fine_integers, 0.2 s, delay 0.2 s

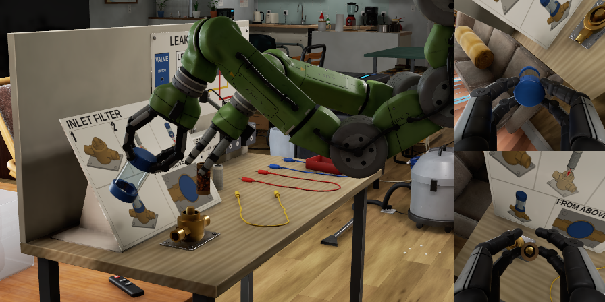R 608 109 162, 55 23 -80, 39 -92 0, 20, tips 18 -18 147, 18 18 146, -18 21 147, -18 -21 147. L 576 353 225, 50 16 -85, -69 -52 -51, 31, tips 18 24 146, 18 -23 146, -18 -23 146, -18 23 145. Base. Camera -163 1387 511, 47 -86 -21, -88 -48 0
60752,10895,16198,-28075,-5695,-9401,2033,1842,-1828,14666,1842,1806,14644,-1842,2051,14698,-1842,-2052,14704,57641,35298,22482,-23797,12613,-5385,3137,1838,2393,14553,1842,-2344,14554,-1842,-2315,14561,-1842,2322,14545,0,0,0

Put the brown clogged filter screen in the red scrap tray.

60391,454,16082,-28838,-3528,-9659,2023,1842,-1790,14673,1842,1800,14660,-1842,947,14299,-1842,-948,14304,57607,35233,22542,-23790,12607,-5383,1596,1769,1132,14133,2142,-446,13856,-1542,-417,13863,-1542,520,13944,-17,2,1
